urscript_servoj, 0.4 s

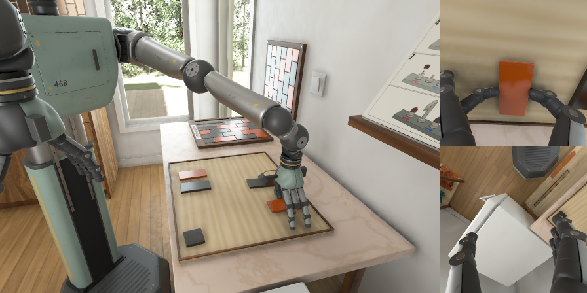R joints -36 134 44 117 -72 30 61, 469 -292 290, 0 0 -100, 0 100 0, 126, tips 0 -75 145, 23 74 147, 0 74 147, -23 74 147. L joints 82 -2 -146 17 -56 47 82, 717 212 13, 0 0 -100, -68 73 0, 45, tips 0 33 131, 23 -98 133, 0 -30 132, -23 -99 132. Torso joints 792. Base. Camera 860 -426 520, -46 77 -44, 86 51 0
servoj([-0.6206, 2.3423, 0.7622, 2.0397, -1.2498, 0.5191, 1.0642]) # right
rq_move(0) # right
set_thumb([0.000, -0.075, 0.145]) # right
set_index([0.023, 0.074, 0.147]) # right
set_middle([0.000, 0.074, 0.147]) # right
set_ring([-0.023, 0.074, 0.147]) # right
servoj([1.4312, -0.0323, -2.5405, 0.3001, -0.9834, 0.8273, 1.4250]) # left
rq_move(163) # left
set_thumb([0.000, 0.033, 0.131]) # left
set_index([0.023, -0.098, 0.133]) # left
set_middle([0.000, -0.030, 0.132]) # left
set_ring([-0.023, -0.099, 0.132]) # left
set_torso([0.792])
set_base([0.000, 0.000, 0.0000])

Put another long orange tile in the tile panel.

servoj([1.4369, -0.0299, -2.5356, 0.3029, -0.9911, 0.8256, 1.4176]) # left
rq_move(199) # left
set_thumb([0.000, 0.029, 0.128]) # left
set_index([0.023, -0.094, 0.136]) # left
set_middle([0.000, -0.025, 0.129]) # left
set_ring([-0.023, -0.094, 0.135]) # left
set_base([0.000, 0.000, 0.0003])
